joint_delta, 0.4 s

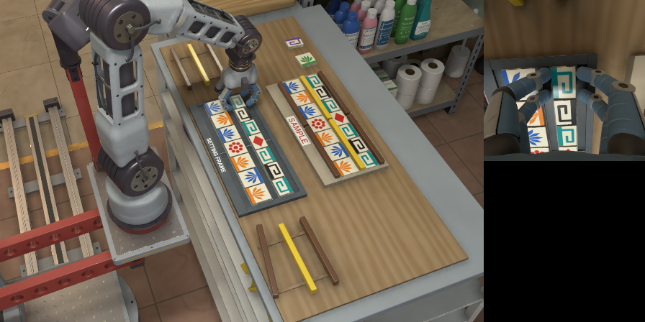R joints -18 -1 130 11 49 13, 656 146 37, 0 15 -99, 100 -3 0, 32, tips 18 -24 145, 18 24 145, -18 28 146, -18 -29 146. Torso joints 245. Base. Camera 245 -946 1165, 23 60 -77, 93 -36 0

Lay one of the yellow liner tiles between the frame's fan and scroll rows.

R500499499500503501508t500496502i500504501m500500500r500501500 B500500500
